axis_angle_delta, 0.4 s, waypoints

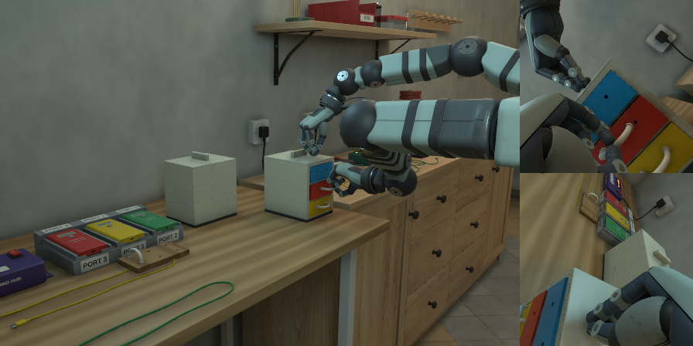R 670 -81 175, 0 0 -100, 51 86 0, 0, tips 11 34 103, 18 40 105, 3 41 105, -10 42 102. L 603 -74 86, 70 -5 -72, -72 3 -70, 0, tips 15 -31 91, 16 -45 92, 6 -38 54, -9 -36 48. Base. Camera -24 918 399, 64 -73 -23, -75 -66 0

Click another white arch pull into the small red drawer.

right position: 0.0 0.0 -1.2; rotation: -0.76 -0.64 0.08 0.1; thumb: 0.0 0.3 -0.1; index: 0.0 0.1 0.0; middle: 0.0 -0.1 0.0; ring: 0.0 0.1 0.0
left position: 0.0 0.0 0.0; thumb: 0.1 -0.5 -0.2; index: 0.1 0.5 -0.2; middle: 0.0 0.0 0.0; ring: 0.0 0.0 0.0
base: 0.0 0.0 0.0
